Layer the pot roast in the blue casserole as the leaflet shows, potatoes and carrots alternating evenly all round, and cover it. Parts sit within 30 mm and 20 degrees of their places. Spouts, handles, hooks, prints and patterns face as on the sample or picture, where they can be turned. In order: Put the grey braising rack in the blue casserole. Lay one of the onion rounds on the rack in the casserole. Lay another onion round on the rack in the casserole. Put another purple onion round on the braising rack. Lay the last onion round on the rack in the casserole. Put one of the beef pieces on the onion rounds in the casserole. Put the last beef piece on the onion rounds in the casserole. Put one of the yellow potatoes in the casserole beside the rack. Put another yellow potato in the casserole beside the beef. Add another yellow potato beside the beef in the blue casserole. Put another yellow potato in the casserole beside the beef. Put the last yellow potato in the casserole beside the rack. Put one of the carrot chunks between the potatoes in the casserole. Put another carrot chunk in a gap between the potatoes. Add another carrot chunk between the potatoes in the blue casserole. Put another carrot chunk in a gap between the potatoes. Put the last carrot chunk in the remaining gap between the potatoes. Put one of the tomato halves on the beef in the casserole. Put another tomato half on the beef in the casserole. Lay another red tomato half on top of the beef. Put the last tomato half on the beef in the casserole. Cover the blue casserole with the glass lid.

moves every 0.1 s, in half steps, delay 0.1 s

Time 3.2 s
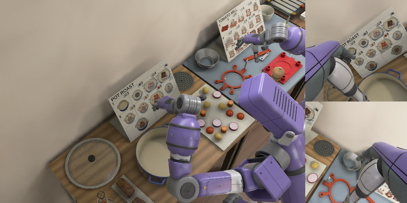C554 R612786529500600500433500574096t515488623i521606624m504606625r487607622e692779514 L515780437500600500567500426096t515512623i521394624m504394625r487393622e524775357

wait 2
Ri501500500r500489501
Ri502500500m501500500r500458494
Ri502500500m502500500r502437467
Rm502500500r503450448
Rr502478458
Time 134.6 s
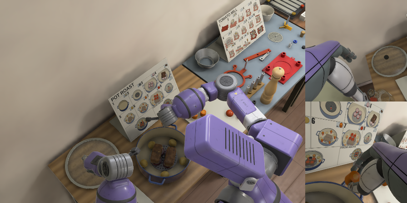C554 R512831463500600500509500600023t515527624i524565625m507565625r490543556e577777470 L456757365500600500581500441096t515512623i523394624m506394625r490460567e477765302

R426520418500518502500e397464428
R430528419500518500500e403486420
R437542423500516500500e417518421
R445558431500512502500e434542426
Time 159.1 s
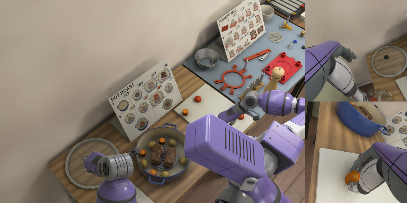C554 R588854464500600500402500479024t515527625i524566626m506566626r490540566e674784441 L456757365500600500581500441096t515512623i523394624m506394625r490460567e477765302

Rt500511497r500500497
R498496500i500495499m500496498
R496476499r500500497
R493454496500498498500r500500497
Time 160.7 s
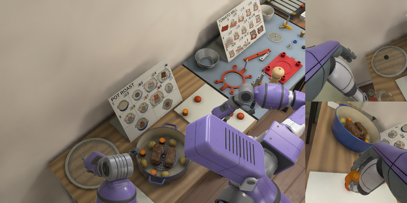C554 R578837460500600500404500473022t515529624i524566626m506566625r490542557e670782447 L456757365500600500581500441096t515512623i523394624m506394625r490460567e477765302

R414478444500482500500
R413486438500480502500
R418494435500478502500
R419498429500478502500
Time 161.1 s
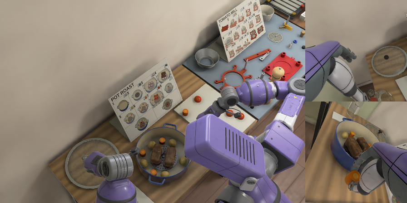C554 R557831446500600500409500458022t515529624i524566626m506566625r490542556e654776462 L456757365500600500581500441096t515512623i523394624m506394625r490460567e477765302

R422502426500478502500
R428510425500478502500e382472542
R431516422500480500500
R437526421500482500500
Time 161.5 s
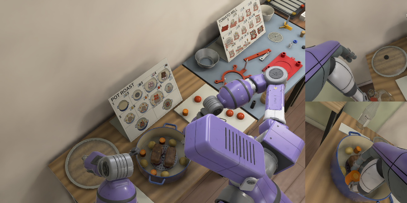C554 R543832432500600500416500445022t515529624i524566626m506566625r490542556e629770473 L456757365500600500581500441096t515512623i523394624m506394625r490460567e477765302

R444540420500482502500
R452556428500486502500
R460568438500490502500
R476570460500494502500e436536492
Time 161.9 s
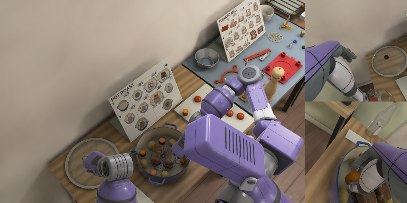C554 R530841416500600500424501435022t515529624i524566626m506566625r490542556e603770476 L456757365500600500581500441096t515512623i523394624m506394625r490460567e477765302

R487566477
R495548493
R498534498
R500516500
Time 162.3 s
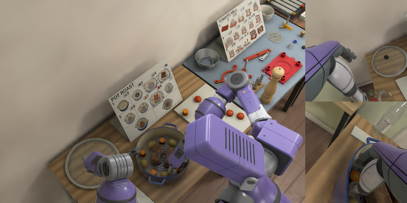C554 R527855410500600500426500433022t515529624i524566626m506566625r490542556e593778475 L456757365500600500581500441096t515512623i523394624m506394625r490460567e477765302

R500506500500498500500
hold
R500500502500500500500
hold
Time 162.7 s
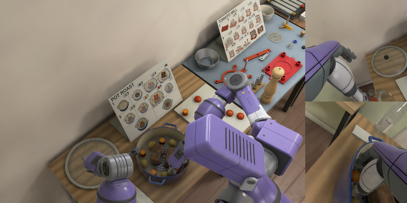C554 R527856409500600500426500433022t515529624i524566626m506566625r490542556e593779474 L456757365500600500581500441096t515512623i523394624m506394625r490460567e477765302

hold
Rt501504499i499497499m500498499
Rt500501500i500499500m500499500
Rt500499500i500501500m500501500
Rt500499500i500502500m500502500
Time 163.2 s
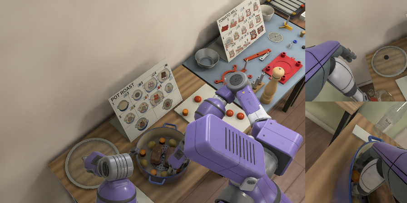C554 R527856410500600500426500433023t515528624i524566626m506566625r490542556e593779474 L456757365500600500581500441096t515512623i523394624m506394625r490460567e477765302

Rt500498500i500503500m500503500
Rt500498500i500503500m500503500
Rt500497500i500503500m500503500r500499501
Rr500499505
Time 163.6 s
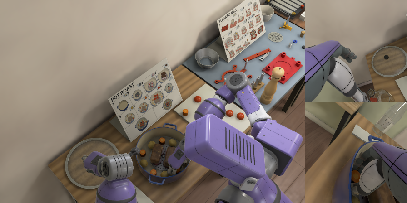C554 R527856410500600500426500433029t514525624i524570626m506570626r490542557e593779474 L456757365500600500581500441096t515512623i523394624m506394625r490460567e477765302

Rr500498506
Rr500499506
R500490500r500499505
R499474504r500500503
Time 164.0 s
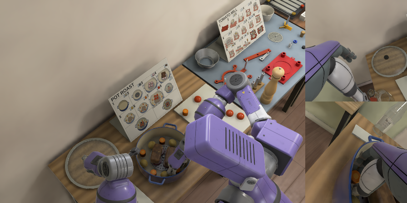C554 R527856410500600500426500433032t514523624i524571626m506571626r490540563e593779474 L456757365500600500581500441096t515512623i523394624m506394625r490460567e477765302

R501452516r500500502
R507432534500498500500
R512430558
R515442581500496498500i500499500
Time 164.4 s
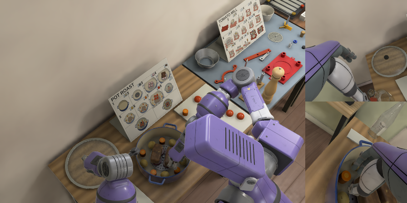C554 R527844415499600500427500432033t514523624i524571626m506571626r490540566e597773475 L456757365500600500581500441096t515512623i523394624m506394625r490460567e477765302

R516454598500494500500
R518468604500492500500
R520480607500492500500
R519490609500492498500e542506497
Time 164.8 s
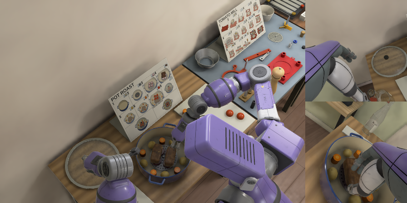C554 R531835436499600500429500429032t514523624i524570626m506571626r490540566e613769476 L456757365500600500581500441096t515512623i523394624m506394625r490460567e477765302

R519496611500492498500e525504497
R517498610500492500500e513504499
R517500608500492500500e506506499
R519502611502492500500e496506501
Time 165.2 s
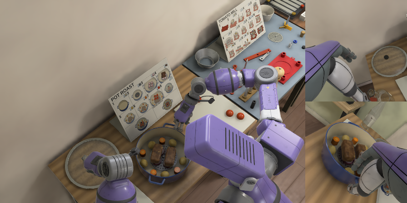C554 R535834460499600499434499425032t514523624i524570626m506571626r490540566e620771475 L456757365500600500581500441096t515512623i523394624m506394625r490460567e477765302

R517504608502492500500e487506501
R518504606502494498500e477506503
R516508596502494498500e473506502
R512512576e473510502
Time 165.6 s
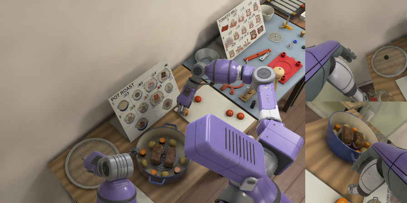C554 R539835480499600499437499422032t514523624i524570626m506571626r490540566e618772476 L456757365500600500581500441096t515512623i523394624m506394625r490460567e477765302

R506508546e477504503
R504504519
hold
R500502500500500500500
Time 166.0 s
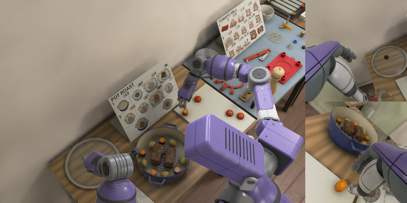C554 R541836491499600500439500421032t514523624i524570626m506571626r490540566e614773476 L456757365500600500581500441096t515512623i523394624m506394625r490460567e477765302

hold
R500500500
R500512500t501496500i500504500m500503500
R500536500500500498500
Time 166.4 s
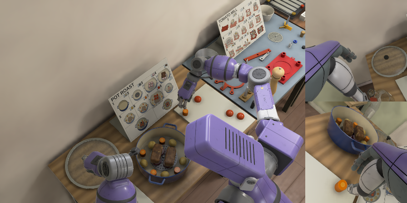C554 R541836491499600500439499421032t514523624i524570626m506571626r490540566e614773476 L456757365500600500581500441096t515512623i523394624m506394625r490460567e477765302

R498558498m500503500
R498570500
R500562500
R500546500
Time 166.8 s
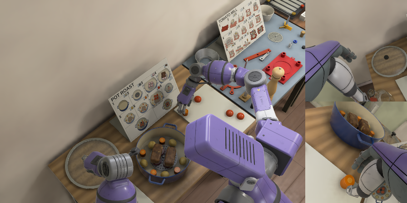C554 R540849491500600500439500421040t515520624i524574626m506574626r490540566e611778476 L456757365500600500581500441096t515512623i523394624m506394625r490460567e477765302

R502526500
R500512500
hold
R500500500
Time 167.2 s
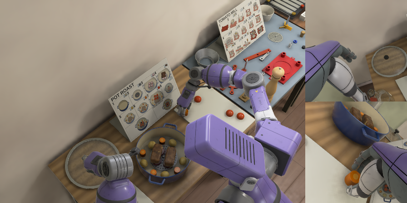C554 R541854491500600500439500421040t515520624i524574626m506574626r490540566e610781476 L456757365500600500581500441096t515512623i523394624m506394625r490460567e477765302

hold
Rt500506500i500494500m500494500
hold
Ri500494500m500494500
Rt500504500i500494500m500494500
Rt500504500i500494500m500494500
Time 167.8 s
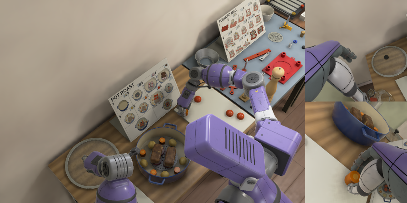C554 R541854491500600500439500421028t515525624i524568626m506569626r490540566e610781476 L456757365500600500581500441096t515512623i523394624m506394625r490460567e477765302

Rt500504500i500493500m500494500
Rt500502499i499497499m500499499
Rt500507498i499497498m500498498r500500499
Rt501511497i499496498m500497498r500500497
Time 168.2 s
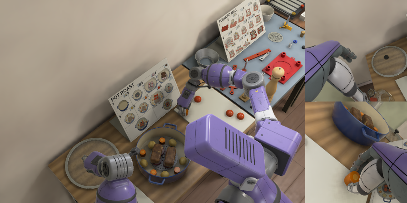C554 R541854491500600500439500421024t515525625i524564626m506564626r490540566e610781476 L456757365500600500581500441096t515512623i523394624m506394625r490460567e477765302

hold
R500486498500498500500t501509498r500500497e502486500
R499464496i499495499r500500497
R497448493502498500500
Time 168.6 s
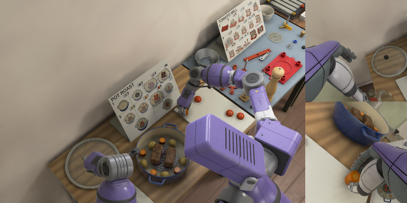C554 R541853491500600500439500421023t515527624i524565625m506564625r490540563e610780476 L456757365500600500581500441096t515512623i523394624m506394625r490460567e477765302

R498448489500496500500r500500497
R500462490500496500500
R499482494r500501497
hold
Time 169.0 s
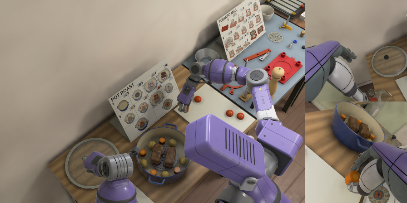C554 R540843489500600501441501419023t515527624i524565626m506564625r490540559e613776476 L456757365500600500581500441096t515512623i523394624m506394625r490460567e477765302

hold
Rr500501499
R500490492498496500500
R497470475498488500500
R493456456500480500500r500501499
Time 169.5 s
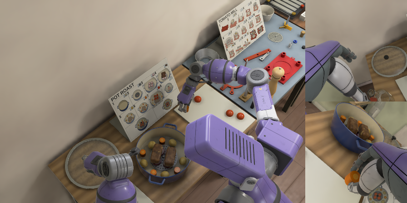C554 R540842488500600500442500419023t515527624i524565626m506564625r490542557e613775476 L456757365500600500581500441096t515512623i523394624m506394625r490460567e477765302

R491454439500470500500e498478500
R492464433498466500500e490478500
R491476430498462500500
R490488434500462500500
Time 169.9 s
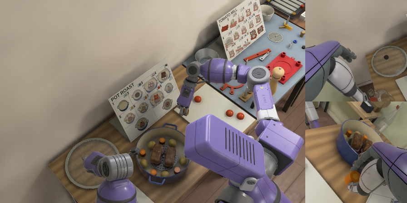C554 R539834478500600500456500410023t515527624i524565626m506564625r490543556e612771476 L456757365500600500581500441096t515512623i523394624m506394625r490460567e477765302

R492494435500462500500
R492496435500462500500
R491498437498462500500
R492500435498462500500
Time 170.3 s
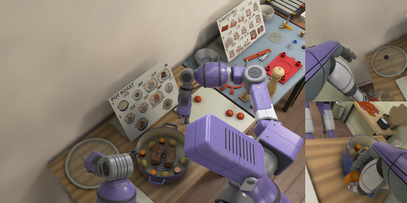C554 R537831463500600500486500401023t515527624i524565626m506564625r490543556e607771476 L456757365500600500581500441096t515512623i523394624m506394625r490460567e477765302

R492500433500464500500e464490496
R492506435500466500500
R491518439498468500500
R494544443498474500500
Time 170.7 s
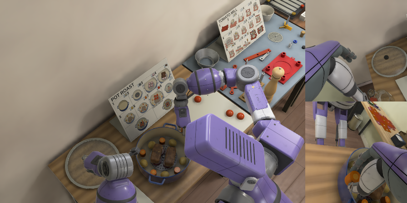C554 R535831448500600500514500401023t515527624i524565626m506564625r490543556e599770476 L456757365500600500581500441096t515512623i523394624m506394625r490460567e477765301

R493572456500482500500
R497588469500488500500e469536493
R498582483500492502500e477532495
R499564494e487526495
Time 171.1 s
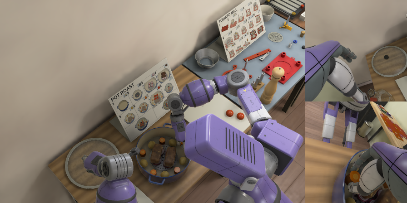C554 R534845438501600500529500404023t515527624i524565626m506564625r490543556e591776474 L456757365500600500581500441096t515512623i523394624m506394625r490460567e477765301

R500544498
R500524500
R500512500
hold
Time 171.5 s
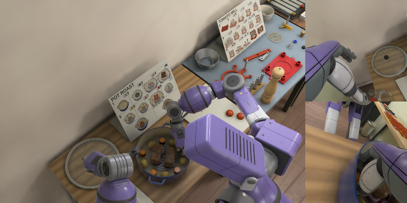C554 R534855437500600499530499405023t515527624i524565626m506564625r490543556e588781473 L456757365500600500581500441096t515512623i523394624m506394625r490460567e477765301

hold
Rt501506499i499496499m500497499
Rt500502500i500499500m500499500
Rt500499500i500501500m500501500
R500500500t500499500i500501500m500502500
Rt500498500i500502500m500502500
Rt500498500i500503500m500503500
Rt500497500i500503500m500503500
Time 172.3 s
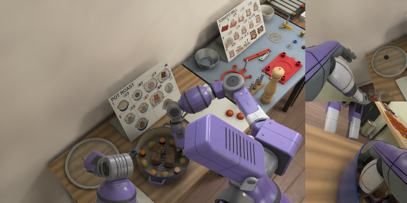C554 R534856437500600500530500405027t515524624i524567626m506567625r490543556e588781473 L456757365500600500581500441096t515512623i523394624m506394625r490460567e477765301

Rt500499500i500504500m500504500r500499504
Rr500498506
Ri500501500r500497507
R500496500r500499505
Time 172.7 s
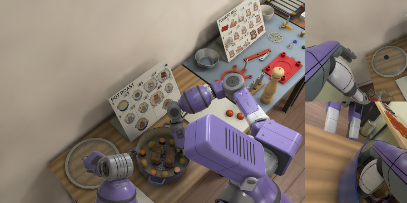C554 R534856437500600500530500405033t515523624i524571626m506571625r490541561e588781473 L456757365500600500581500441096t515512623i523394624m506394625r490460567e477765301

R502482500r500500504
R502464500
R505438503
R512420509e527460508
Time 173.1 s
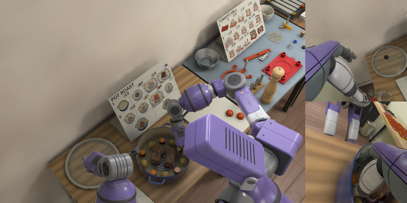C554 R534851438500600500530500405033t515523624i524571626m506571625r490540565e589779474 L456757365500600500581500441096t515512623i523394624m506394625r490460567e477765301

R526422520500504498500e543458509
R540438531500508498500e555468510
R558464543500512500500
R574486555498516500500
